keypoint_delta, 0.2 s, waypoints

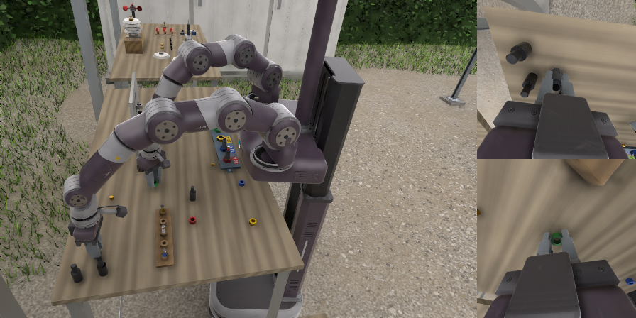R -252 784 900, 0 100 0, 55 0 83, 23. L -349 776 584, 0 100 0, -13 0 99, 18. Base. Camera 815, 5 59 81, 100 -8 0

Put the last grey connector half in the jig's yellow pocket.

R510468520513499520489499483 L500500500503500482498500518 B500500500
